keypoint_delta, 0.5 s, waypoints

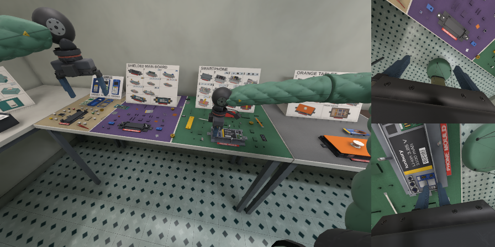R 159 450 497, 0 100 0, -17 0 -99, 21. L -385 209 464, 0 100 0, 98 0 17, 110. Base. Camera 488, 0 62 79, 100 0 0

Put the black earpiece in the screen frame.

R505494509500500499500499499 L500500500500500500500500500 B500500500
